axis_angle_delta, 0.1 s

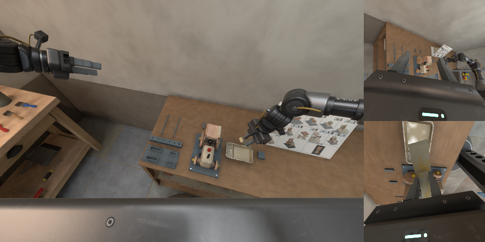R 431 -334 1003, -2 22 -98, -100 -8 1, 25. L 557 315 1334, 44 -75 -50, -43 -66 61, 70. Base. Head 0 55. Camera 122 -1 1624, 57 0 -82, 0 -100 0

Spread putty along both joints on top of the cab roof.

right position: 0.2 -0.8 -4.6; rotation: 0.12 0.00 -0.99 4.0; gripper: 1.3
left position: 0.0 0.1 0.0
base: 0.0 0.0 0.0
